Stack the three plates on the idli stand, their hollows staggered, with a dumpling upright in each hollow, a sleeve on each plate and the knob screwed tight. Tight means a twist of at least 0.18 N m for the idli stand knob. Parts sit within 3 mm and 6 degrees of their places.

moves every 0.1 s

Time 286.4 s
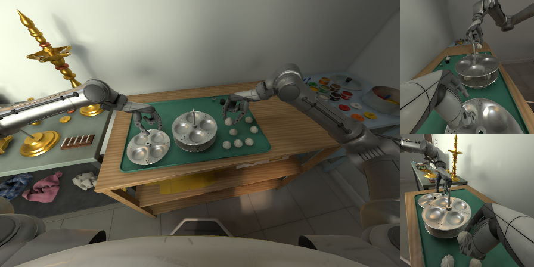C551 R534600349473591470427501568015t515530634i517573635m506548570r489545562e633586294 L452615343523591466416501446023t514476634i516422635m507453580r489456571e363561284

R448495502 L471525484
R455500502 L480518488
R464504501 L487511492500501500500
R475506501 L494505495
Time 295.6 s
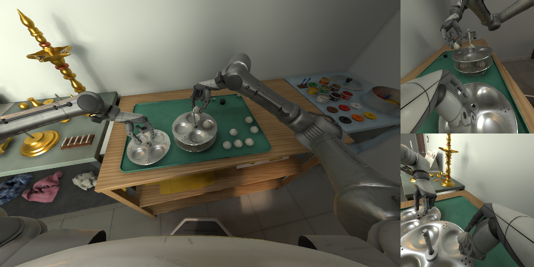C551 R501600365472592472429500571015t515529634i517573635m507548570r489545562e603588317 L445622339522591466415500447023t514476634i516422635m507453580r489456571e359561276

R483505481500496501500
R490505489
R496502495
hold
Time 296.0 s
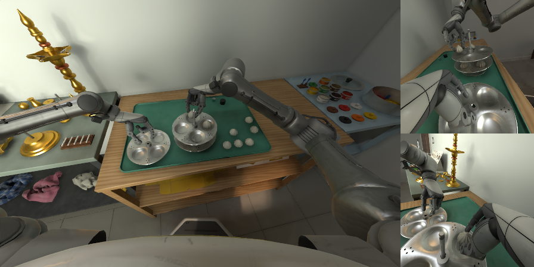C551 R497602361472592471427500569015t515530634i517573635m507548570r489545562e601590317 L445622339522591466415500447023t514476634i516422635m507453580r489456571e359561276

hold
hold
hold
hold
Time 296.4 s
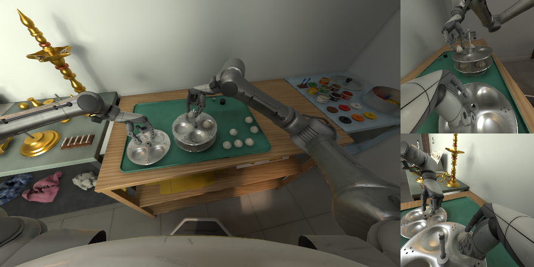C551 R497602361472591471427500569015t515530634i517573635m507548570r489545562e601590317 L445622339522591466415501447023t514476634i516422635m507453580r489456571e359561276

R502500499
hold
hold
hold
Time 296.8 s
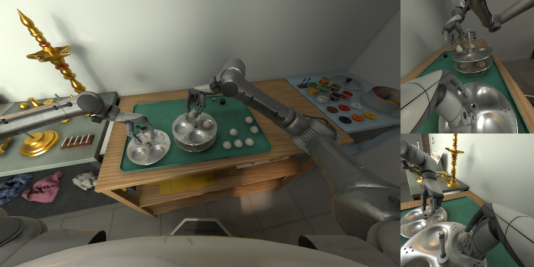C551 R497602361472591471427500569015t515530634i517573635m507548570r489545562e601590317 L445622339522591466415500447023t514476634i516422635m507453580r489456571e359561276

R501503499
R502506499
R502508499
R501506499500499500500t500505499i500495499
